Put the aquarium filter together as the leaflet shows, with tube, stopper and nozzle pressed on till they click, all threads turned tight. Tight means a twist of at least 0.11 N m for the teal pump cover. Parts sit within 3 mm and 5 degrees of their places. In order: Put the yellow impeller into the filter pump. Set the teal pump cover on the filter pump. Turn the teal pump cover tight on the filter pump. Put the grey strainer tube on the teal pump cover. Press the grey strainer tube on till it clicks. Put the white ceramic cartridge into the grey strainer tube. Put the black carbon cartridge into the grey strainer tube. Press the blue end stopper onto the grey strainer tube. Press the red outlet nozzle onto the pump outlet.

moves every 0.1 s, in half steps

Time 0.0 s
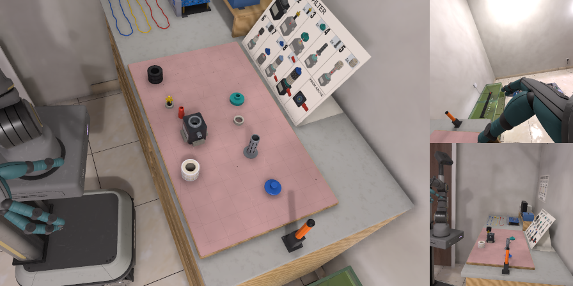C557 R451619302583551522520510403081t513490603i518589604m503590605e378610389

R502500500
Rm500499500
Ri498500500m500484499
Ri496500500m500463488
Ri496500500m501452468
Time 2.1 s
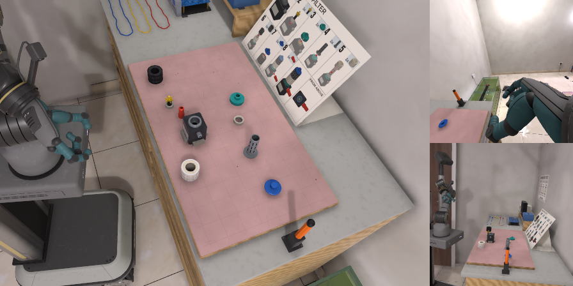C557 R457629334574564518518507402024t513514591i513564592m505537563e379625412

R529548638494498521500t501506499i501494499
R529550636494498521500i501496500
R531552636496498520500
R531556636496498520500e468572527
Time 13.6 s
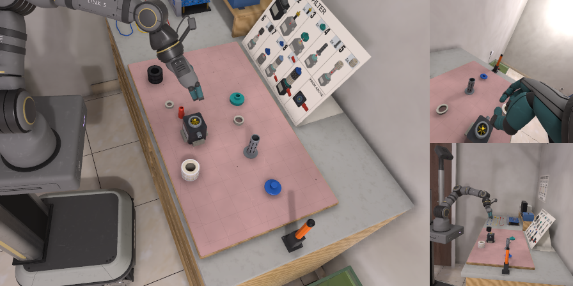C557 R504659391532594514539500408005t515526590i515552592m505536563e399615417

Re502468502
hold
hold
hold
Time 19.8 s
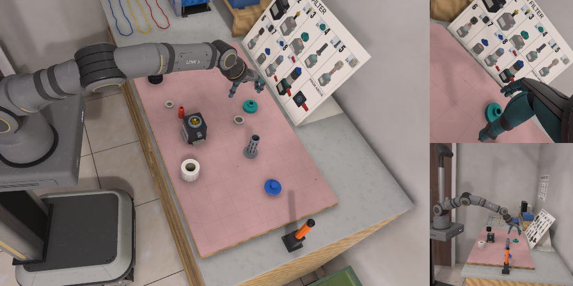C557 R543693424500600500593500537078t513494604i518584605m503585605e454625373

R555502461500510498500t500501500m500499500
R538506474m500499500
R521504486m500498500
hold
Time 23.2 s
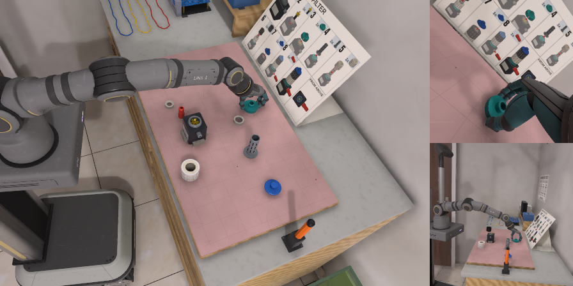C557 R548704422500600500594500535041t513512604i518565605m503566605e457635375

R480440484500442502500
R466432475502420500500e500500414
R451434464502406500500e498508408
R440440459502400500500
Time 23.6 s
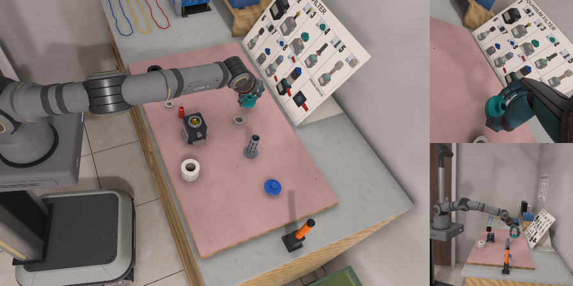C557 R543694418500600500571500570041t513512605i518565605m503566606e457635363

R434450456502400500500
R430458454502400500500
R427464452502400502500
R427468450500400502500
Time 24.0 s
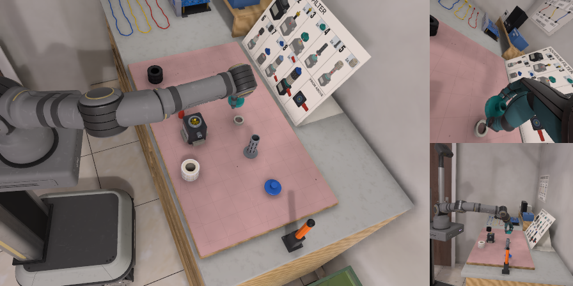C557 R531685410501600500519500598041t513512605i518565605m503566606e457637354

R425474453500398502500
R423478451500398502500
R421482451500398502500
R421486451498400502500
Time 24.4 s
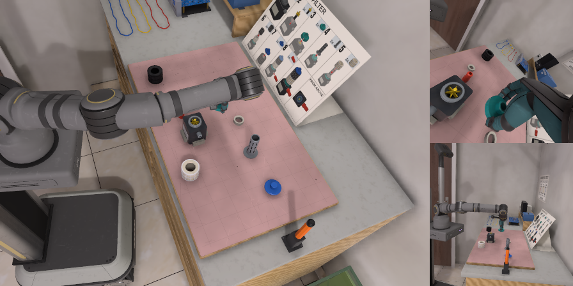C557 R518681402501600501459499591041t513512605i518565605m503566606e457638355

R423494451498402502500e500502498
R425502453498406502500
R440512461498420502500
R457518472498436502500
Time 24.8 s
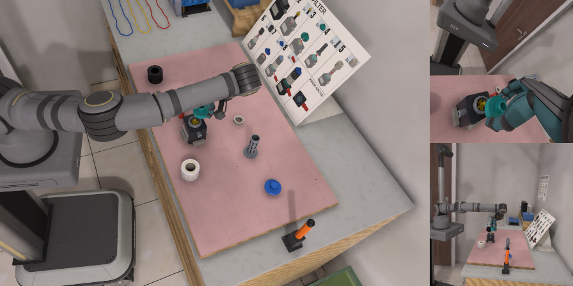C557 R506681394501600501416500555041t513512605i518565605m503566606e457638352

R476516484498462502500
hold
hold
hold
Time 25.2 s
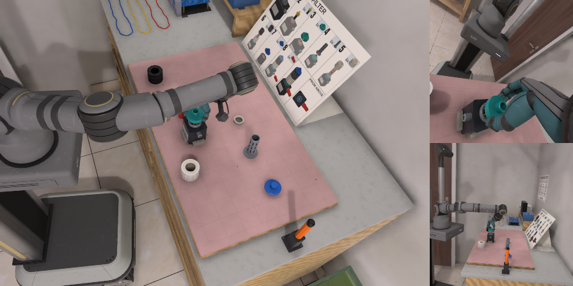C557 R503683392500600501408500540041t513512605i518565605m503566606e457638353

hold
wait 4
R502512498
R502522496
R502526496
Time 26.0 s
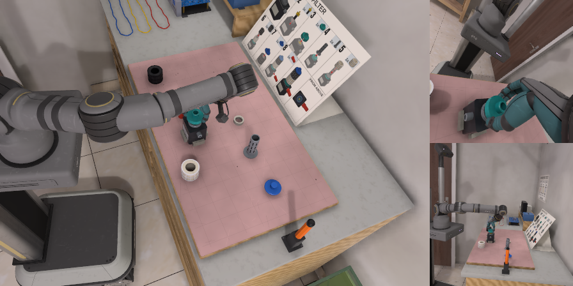C557 R503685392500600501409500541041t513512605i518565605m503566606e457639353

R500518498
R500514498
R500512500
hold
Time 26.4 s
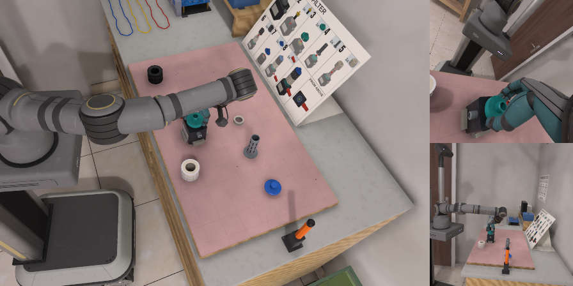C557 R503688391500600501409499540041t513512605i518565605m503566606e457640352

hold
hold
R500502500500522500500
R500502500500550500500
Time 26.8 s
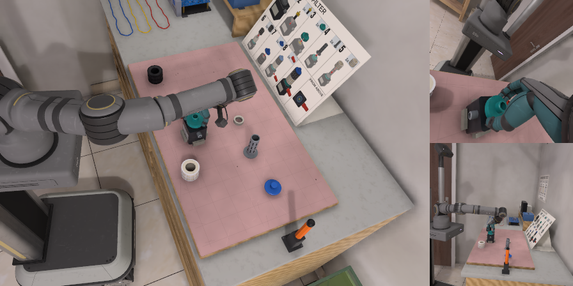C557 R503688392500600501410500543041t513512605i518565605m503566606e457640351

R500502500500582500500e467486421
R500502500500606500500
R500500500500620500500
R500502500500626500500e423454403
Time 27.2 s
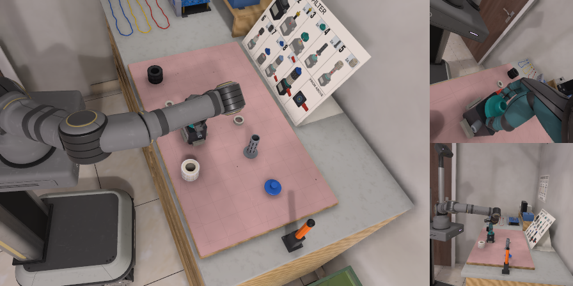C557 R503688392500600500447500585041t513512605i518565605m503566605e450636337

R500502500500628500500
R500502502502628500500
R500502502502628500500
R502502502502626500500
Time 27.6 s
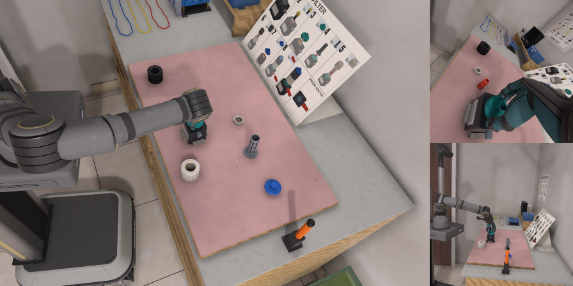C557 R503689392500600499521501598041t513512605i518565605m503566605e436623326

R500504502502626500500
R500504500502622500500
R500504498502602500500
R502502498500580500500
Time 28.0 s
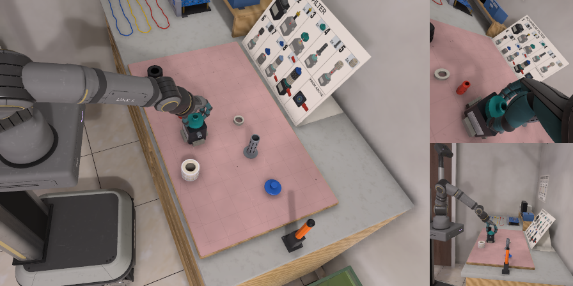C557 R503689393500600500581500559041t512512604i518565605m503566605e425600344

R502502498500562500500
R502502498498556500500
R500502498498556500500
R500502498498556500500
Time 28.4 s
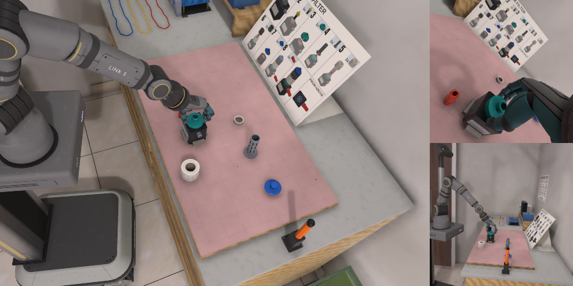C557 R503689393500600500597500526041t512512604i518565605m503566605e421593364

R500500498500556500500e485494574
R500500498500554500500
R502502498498556500500
R502502498498576502500
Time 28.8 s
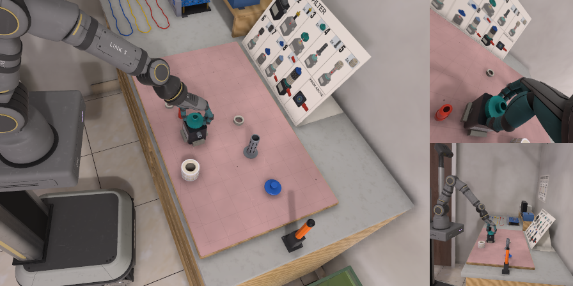C557 R503689393500600501600500493041t512512604i518565605m503566605e418592375

R502502498498600502500
R502502496498618500500
R502502496496624500500
R502502496496626500500
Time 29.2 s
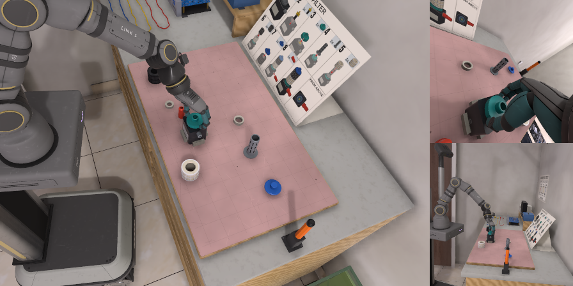C557 R504689392500600501575501434041t512512604i518565605m503566605e423596384

R500502498498626502500
R500502498498626502500
R500502496500626502500
R500502496500626502500
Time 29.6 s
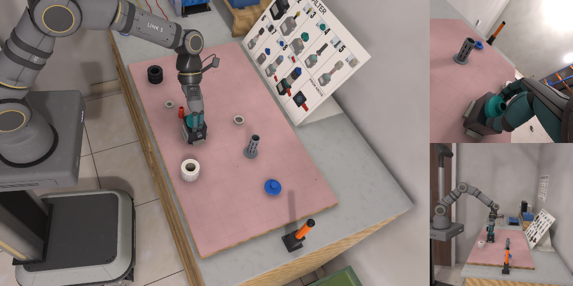C557 R504689392501600501508501400041t512511604i518565605m503565605e433606392

R498502498500624502500
R498502498500610502500
R498502498500592504500
R498502500500560502500
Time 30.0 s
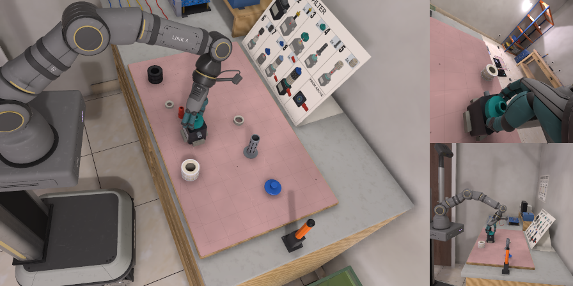C557 R504689391501600500448501415041t512512604i518565605m503566606e444619393

R500502500500530502500
hold
hold
hold
R500500500t501510499i500494499m500496499
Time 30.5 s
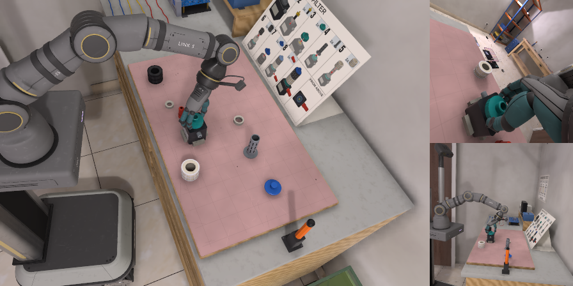C557 R504689391500600500432500426041t512512604i518565605m503566606e447622393

R500500500500496500500t500501500i500499500m500499500
R500498500500478500500t500499500i500501500m500501500
R500498500500452500500t500498500i500501500m500502500
R502498500502416500500t500498500i500502500m500502500
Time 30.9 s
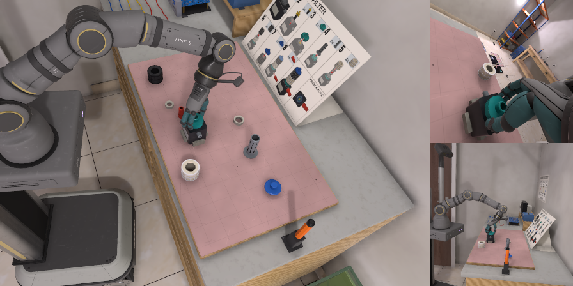C557 R504689391500600500446500416045t512509604i518567605m503568606e445620393

R502496500500386500500t500498500i500502500m500503500
R500496502500370500500t500493500i500509500m500508500
R498496502500364500500
R498498502500362500500t500495500i500506500
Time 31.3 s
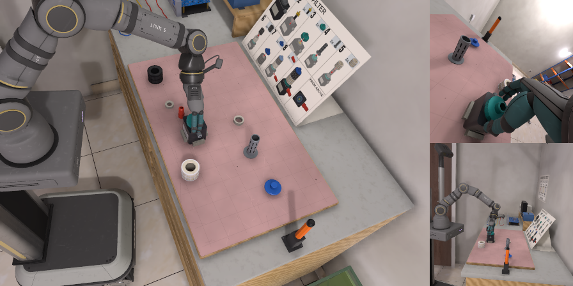C557 R504689392500600501520501402059t512504605i518575605m503575606e433606393

R498498502500362500500
R498498502500362500500
R498500502500364500500
R498500500500372498500
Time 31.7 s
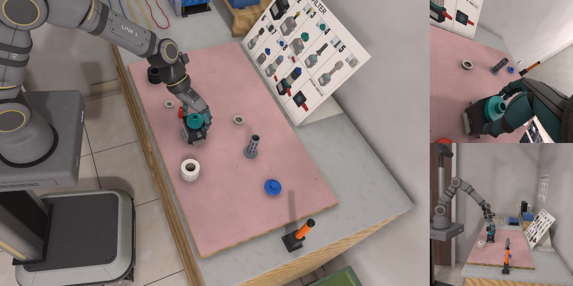C557 R504689392499600500586501450061t512502605i518575605m503576606e421596384

R496500500502380500500t501501500
R498498498502396500500
R500498496502416500500
R504498496502432498500
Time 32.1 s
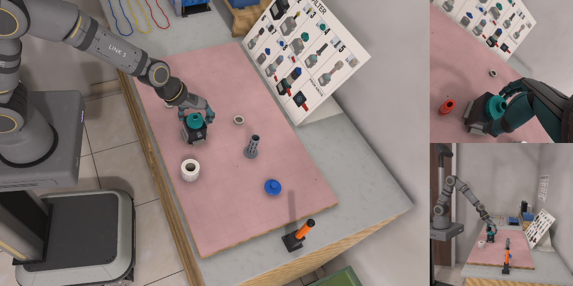C557 R503689393499600500600501509060t513503605i518575605m503576606e418592374

R502500496502442498500
R502500496502442500500e520514410
R502500498502432502500
R502498500502420502500e532544372
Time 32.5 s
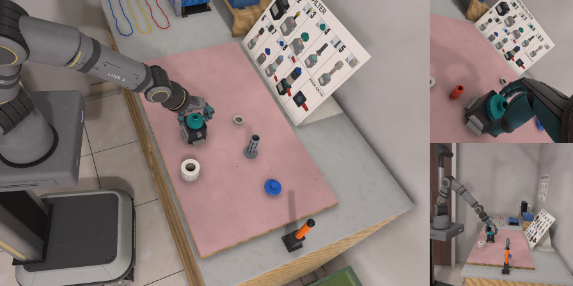C557 R502690392499600498592501540060t513503605i518575605m503576606e422594359

R504494500504408500500
R504492498504392500500
R504492496504378500500
R503494494504368502500
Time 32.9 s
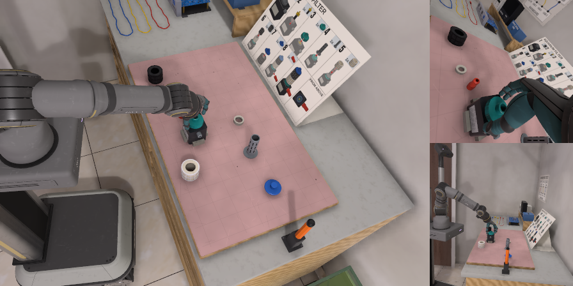C557 R503689393501600498541501591060t513503605i518575605m503576606e430608336

R501498492504364502500
R501500494502364502500
R499502494502364502500
R500502496500364504500
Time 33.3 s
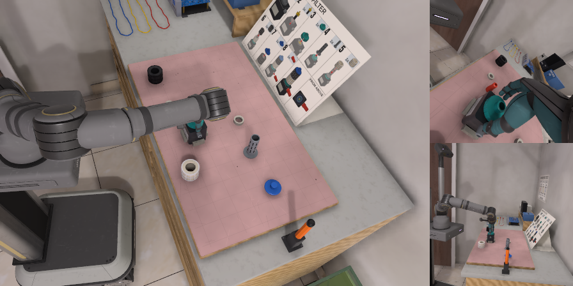C557 R503688392502600500461500592060t513503605i518575605m503576606e444627334

R500502496498366504500
R500502498498382504500
R500502498498406502500
R498500496498442502500
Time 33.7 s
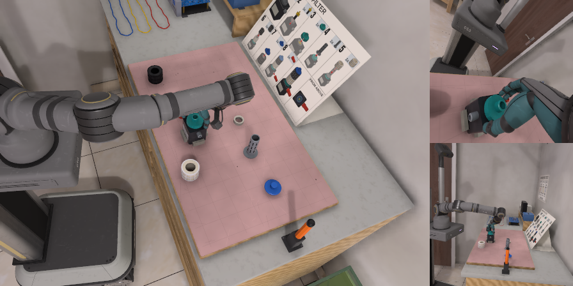C557 R503689392501600501412500547060t513503605i518575605m503576606e455636350

R498500496498472502500
hold
hold
hold
Rt500505500i500495500m501495500
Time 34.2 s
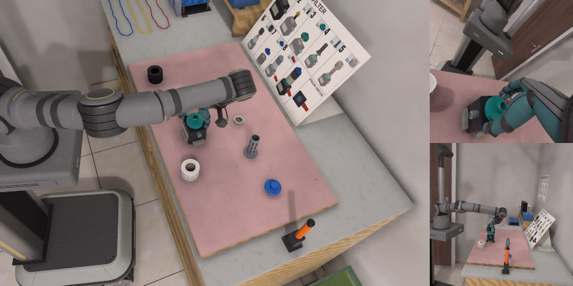C557 R503689391500600500408500540060t513503605i518575605m503576606e457637354

hold
Rt500505500m500495500
Rt500504500i500495500m500495500
Rt500504500i500495500m500495500
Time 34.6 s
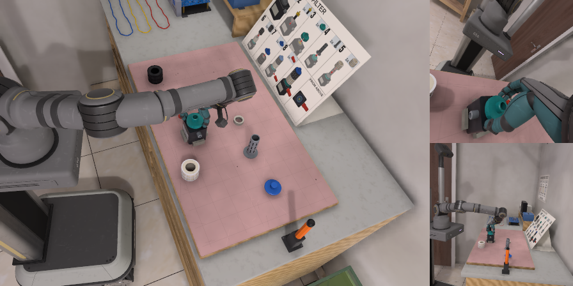C557 R503689391500600500408500540050t513508605i518570605m503570606e457637354

Rt500504500i500495500m500495500
Rt500504500i500495500m500494500
Rt500501500i500499500m500499500
Rt500506499i500496499m500498499
Rt500512499i500493499m500497499
R500500500500512500500t500514499i500492499m500496499
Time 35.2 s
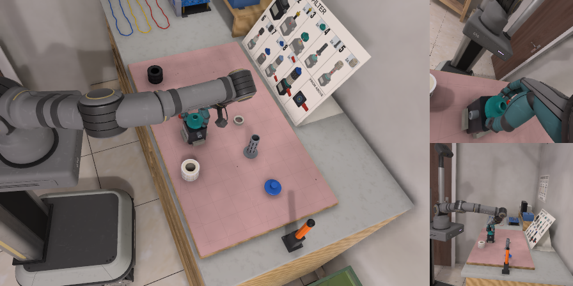C557 R503689391500600500408500540043t513511604i518566605m503567606e457637354

R500498500500534500500t501514498i499491499m500494499
R500498500500566500500i499491499
R500498500500598500500
R500500500502620500500
